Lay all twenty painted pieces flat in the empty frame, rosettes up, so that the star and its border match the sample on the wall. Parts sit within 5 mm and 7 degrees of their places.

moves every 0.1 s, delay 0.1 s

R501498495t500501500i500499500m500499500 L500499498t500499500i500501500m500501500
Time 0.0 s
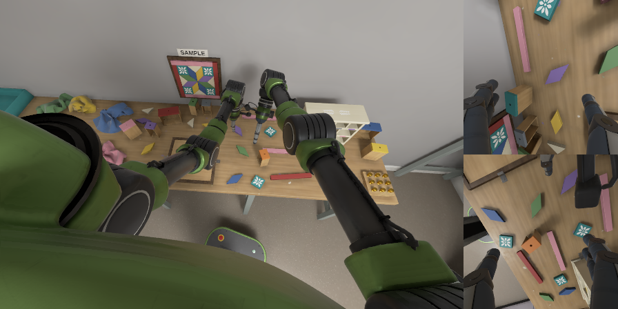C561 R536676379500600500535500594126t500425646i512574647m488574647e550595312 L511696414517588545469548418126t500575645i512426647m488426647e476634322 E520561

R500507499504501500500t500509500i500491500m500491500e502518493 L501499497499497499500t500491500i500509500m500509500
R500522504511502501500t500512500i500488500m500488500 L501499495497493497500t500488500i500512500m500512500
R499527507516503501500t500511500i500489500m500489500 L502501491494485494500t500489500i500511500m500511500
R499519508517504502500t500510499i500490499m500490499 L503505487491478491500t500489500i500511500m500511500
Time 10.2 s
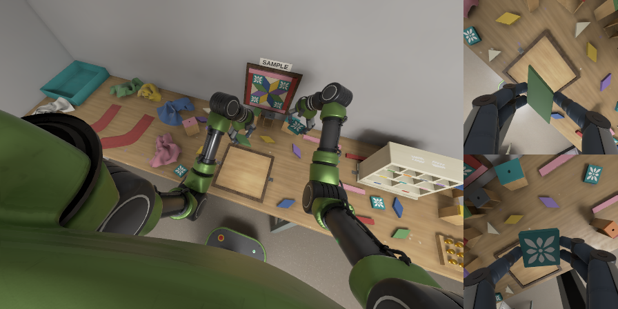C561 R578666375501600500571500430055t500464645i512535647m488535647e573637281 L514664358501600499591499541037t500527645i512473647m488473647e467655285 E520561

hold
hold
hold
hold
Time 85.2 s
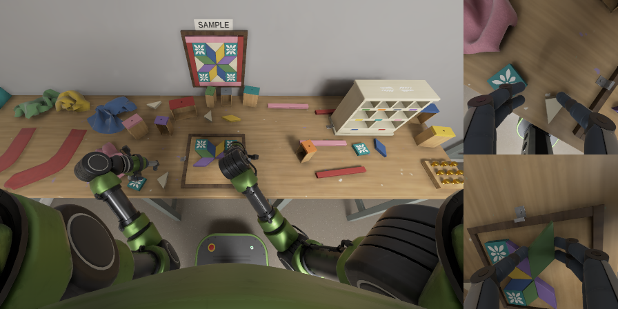C560 R505676340502598520492520402037t500473645i512527647m488527647e553659250 L412673326495598518585495553048t500533645i512468647m488468646e446659246 E500560

R485506506 L469507488489460494500
R494504502 L475508490494464497500
L482509492497472499500
L488509494499480500500
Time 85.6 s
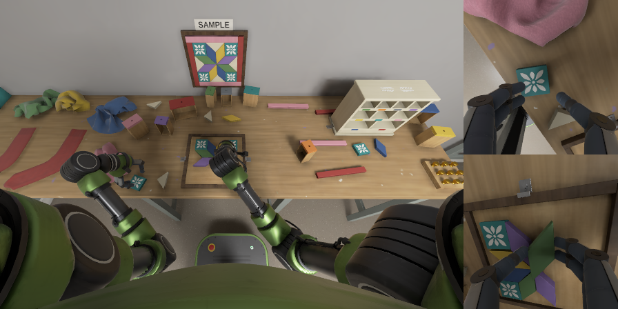C560 R497678343502598522499522402037t500473645i512527647m488527647e550658253 L401676322501600501551499586048t500533645i512468647m488468646e443659249 E500560

L493507496499488501500
hold
L500502499
hold
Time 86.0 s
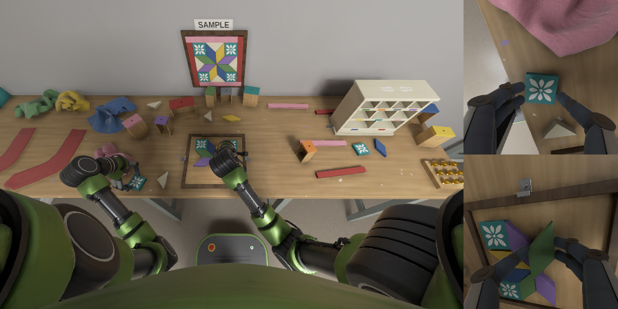C560 R497679343501598522499522402037t500473645i512527647m488527647e550658253 L397678321501600500535500594048t500533645i512468647m488468646e445659247 E500560

hold
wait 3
R501500499 L502499499
R502500499
hold
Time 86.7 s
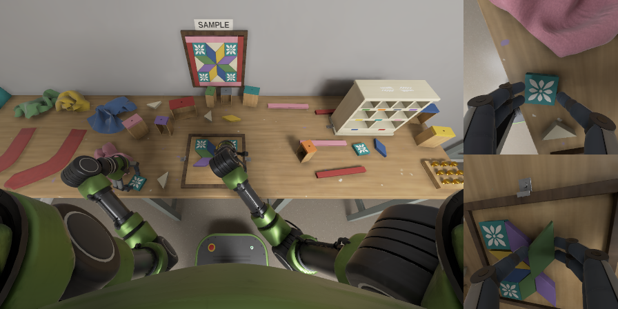C560 R497679343501598522499522402037t500473645i512527647m488527647e550658253 L397679321500600499534501594048t500533645i512468647m488468646e445659247 E500560

hold
L501499499
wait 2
R501499499 L501500499t500509500i500492500m500491500
R501498499 L501501499501500500500t500510500i500490500m500490500
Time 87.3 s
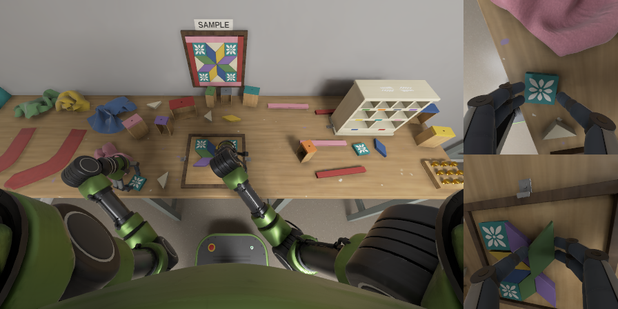C560 R498679343501598522499522402037t500473645i512527647m488527647e550658253 L398679321500600499534501594049t500533645i512467647m488468646e445659247 E500560

R502497499 L501503499t500509500
L501504498m500495500
R502500499 L501504498
R502503499 L501503499
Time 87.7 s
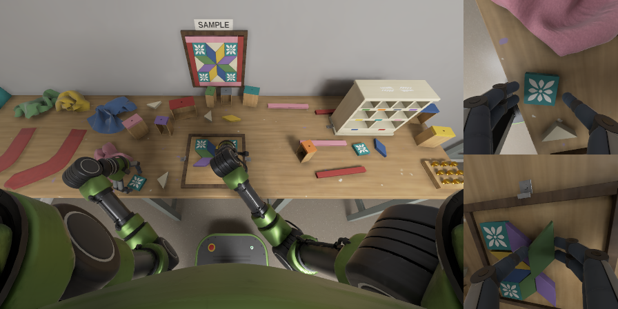C560 R498678343501598522499522402037t500473645i512527647m488527647e550658253 L398680320500600500534500594068t500543645i512458647m488458646e446659246 E500560

R502505499 L501503499
R501506500 L501504499
R501506500 L502505499
R501505499 L501506499
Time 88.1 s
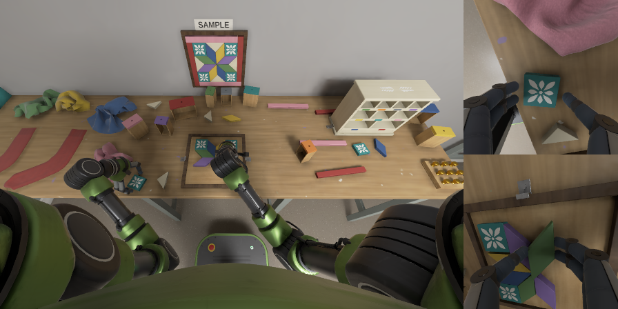C560 R498680343501598522499522402037t500473645i512527647m488527647e551658252 L398682320500600500534500594068t500543645i512458647m488458646e446659246 E500560

R501505499501499501500 L501507499
R500504499 L501507499500500499500
L501506499
R500501499500500500500
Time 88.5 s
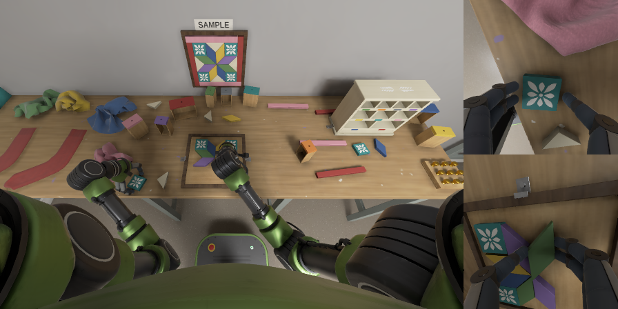C560 R498682343500597523500523403037t500473645i512527647m488527647e551658252 L398684320501600500534500594068t500543645i512458647m488458646e447659245 E500560

hold
hold
hold
Rt500504499i500495499m500496499 Lt500495500i500505500m500505500
Rt500499500i500499500m500499500
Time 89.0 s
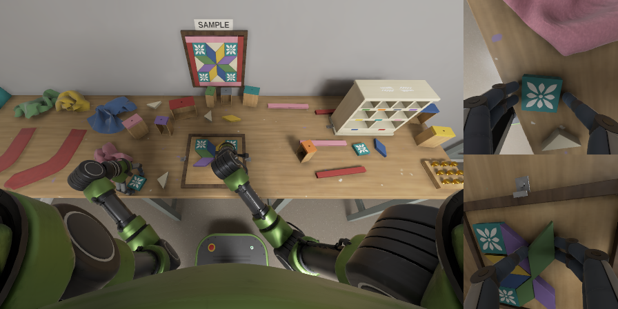C560 R498682343501597522500522403037t500473645i512527647m488527647e551658252 L398685320501600500534500594068t500543645i512458647m488458646e447659245 E500560

Rt500499500i500502500m500502500 Lt500495500i500505500m500505500
Rt500498500i500503500m500503500 Lt500495500i500505500m500505500
Rt500497500i500504500m500504500 Lt500495500i500505500m500505500
Rt500496500i500504500m500504500 Lt500499500i500505500m500505500
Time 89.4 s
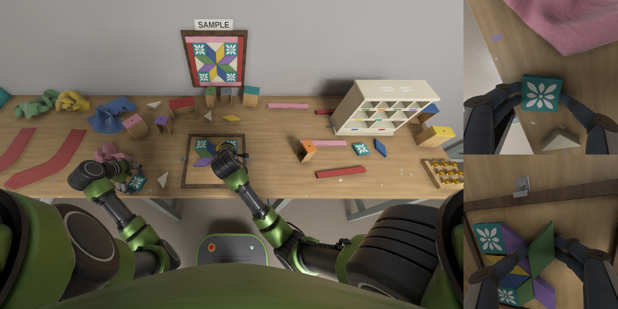C560 R498682343501597522500522403041t500471645i512529647m488529647e551658252 L398685320501600500534500594058t500538645i512463647m488463646e447659245 E500560

Lt500498500i500501500m500501500
Lt500494499i500504499m500503499
Lt500489498i500506499m500506499
Rt500499500 Lt500489498i500507499m500507499
R501499500 Lt500489498i500508499m500508499
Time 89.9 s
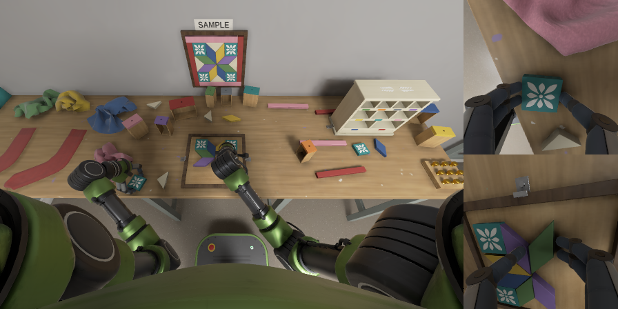C560 R498682343501597522500522403048t500467645i512532647m488532647e551658252 L398685320501600500534500594055t500537645i512464647m488464646e447659245 E500560

R501499502
R501499503
R500499504 Li500509499
hold
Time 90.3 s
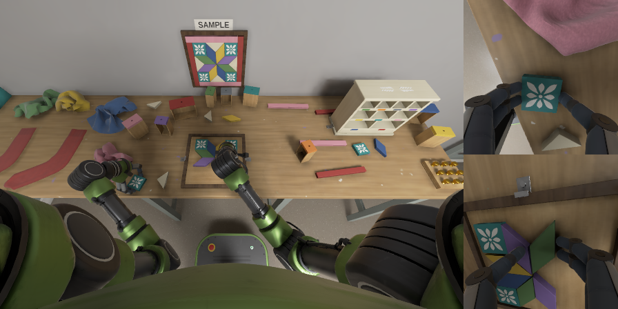C560 R498682344501597522500522403049t500467645i512532647m488533647e551658252 L398685320501600500534500594055t500536645i512464647m488464646e447659245 E500560

R501498501
R501495500
R501491499
R501486498 L501497499
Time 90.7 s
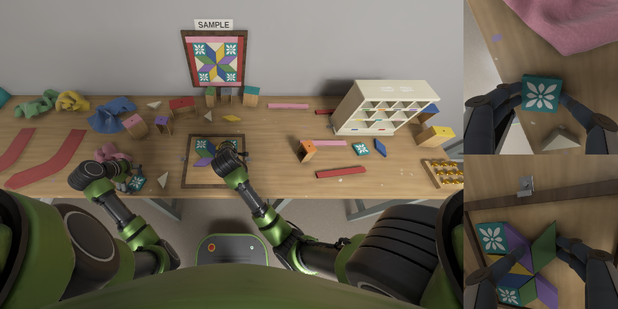C560 R498682345501597522500522403049t500467645i512532647m488533647e551658252 L398685320501600500534500594055t500536645i512464647m488464646e447659245 E500560

R501481498 L501495499
R504474499500501500500 L501491499
R510467500500502501500 L501488499
R524462501499504501500 L500484499
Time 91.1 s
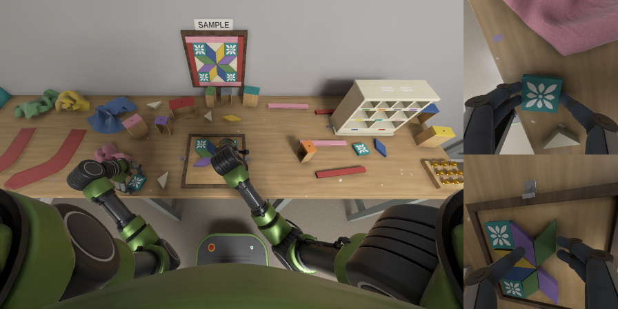C560 R498676345501597523499523403049t500467645i512532647m488533647e549658254 L398684320501600500534500594055t500536645i512464647m488464646e447659245 E500560

R541461503498508502500 L500480499
R559463506498511502500 L507479500500502500500
R572468507498514503500 L519480501500506500500
R581473508498516503500 L535485503500511500500
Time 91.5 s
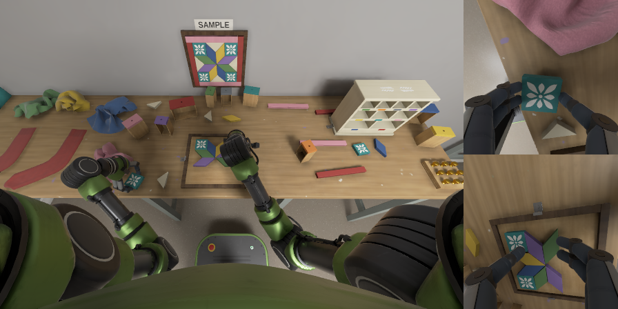C560 R506665345500598521494521403049t500467645i512532647m488533647e550658256 L398679320501600500534499594055t500536645i512464647m488464646e445659247 E500560

R585478508497518503500 L550489504501517500500
R586482508497519503500 L563493506501521500500
R587486508497519502500 L571495506500525500500
R587489508497520502500 L576497507500528500500
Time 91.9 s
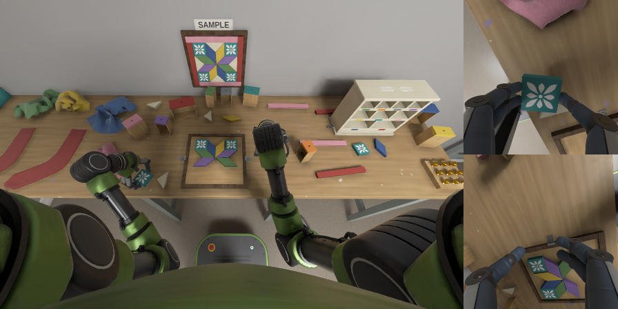C560 R536656349500598518473517405049t500467645i512532647m488533647e553658258 L412674322501600501549499587055t500536645i512464647m488464646e447659244 E500560

R588491509497520502500 L578497507500529500500
R588493509497519502500 L579498507501530499500
R588494509497519502500 L579498507501530499500
R588496508497518502500 L578498507500530499500
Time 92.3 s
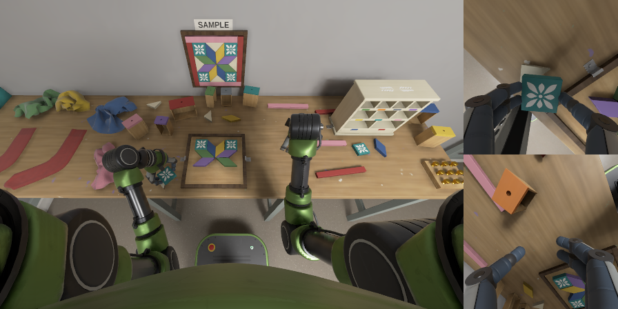C560 R561653351500599515454513412049t500467645i512532647m488533647e557657264 L434673324500600500571500570054t500536645i512464647m488464646e448659241 E500560

R588497508497518501500 L578498508500529499500
R588499508498517501500 L579498508500529499500
R588501509498516501500 L579499508500528499500
R588502509498514501500 L578500507501526499500
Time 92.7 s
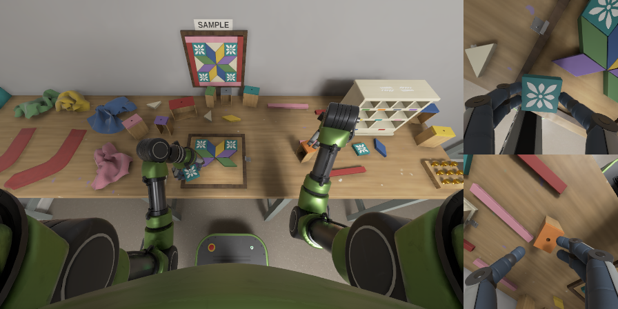C560 R593652354500599511435508425049t500467645i512532647m488533647e565654272 L462673327500600500592500539054t500536645i512464647m488464646e447659244 E500560

R587504509497513500500 L576501507501524499500
R587505508497512500500 L570502506500520499500
R586507508497512500500 L561503506500517499500
R586509509498511499500 L547506505500513499500
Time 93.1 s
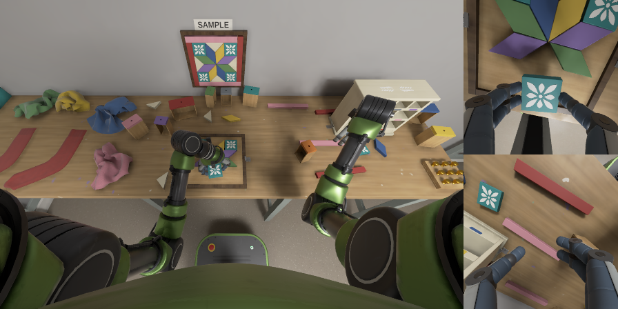C560 R618653357499600508425505434049t500467645i512532647m488533647e576649280 L484673329500600501599500515054t500536645i512464647m488464646e449658254 E500560

R586512509498510499500 L532510503500509499500
R585515509498508499500 L517510501
R583518509497507499500 L507508500500502499500
R580523508498506499500
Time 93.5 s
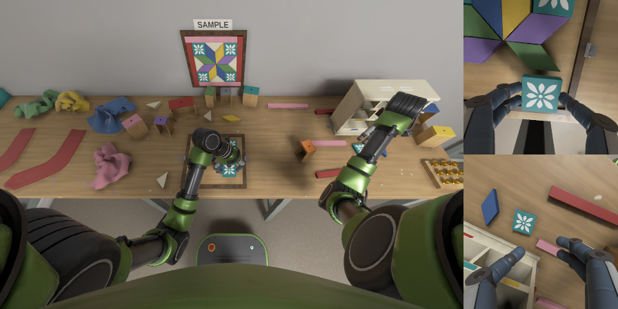C560 R647657360500600505417502444049t500467645i512532647m488533647e589642287 L500675330500600500600500500054t500536645i512464647m488464646e452658258 E500560

R575527508498506499500
R565532507498505499500
R552535506
R535534504499502499500
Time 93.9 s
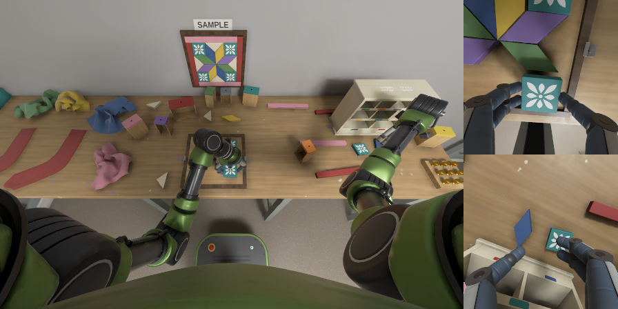C560 R676666363499600501413500451049t500467645i512532647m488533647e603630293 L501677331501600500600499499054t500536645i512464647m488464646e452658258 E500560

R520529503
R508521502
R502512501
hold
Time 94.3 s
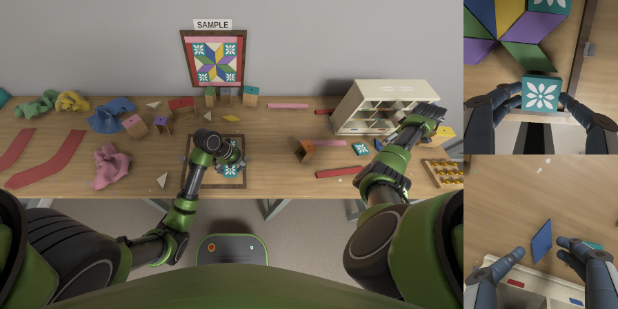C560 R686675364499600499412499452049t500467645i512532647m488533647e609624295 L500677331501600500600499499054t500536645i512464647m488464646e452658258 E500560

hold
hold
hold
hold
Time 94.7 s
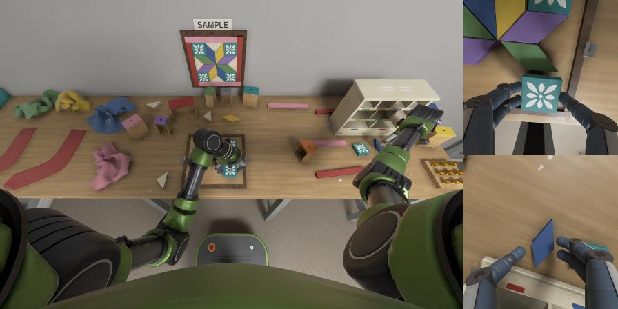C560 R686678364500600500412500452049t500467645i512532647m488533647e609624295 L501677331501600500600499499054t500536645i512464647m488464646e452658258 E500560

hold
hold
R497498499 L498500499
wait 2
L498499499
hold
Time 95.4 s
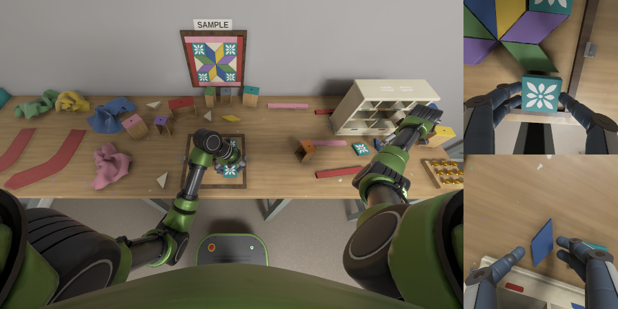C560 R686678364500600500412500452049t500467645i512532647m488533647e608625295 L500677331501600500600499499054t500536645i512464647m488464646e452658258 E500560

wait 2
R499500499 L499501499
R498502499 L499503500
R498504499 L499505500
R498505499500500499500 L499506500
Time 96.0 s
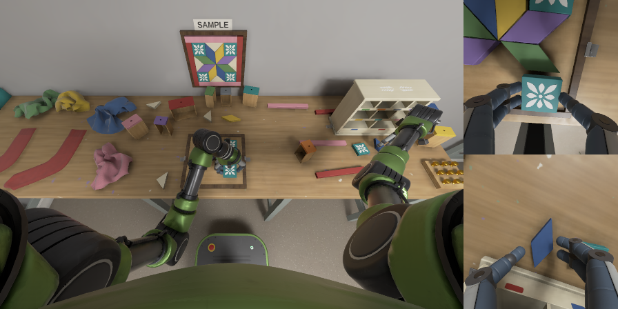C560 R686678364500600500412500452049t500467645i512532647m488533647e608625295 L500678331501600500600499499054t500536645i512464647m488464646e452658258 E500560

R498506499 L499506500
R498506499 L499507499
R498505499 L499507499
R498505499 L499507499
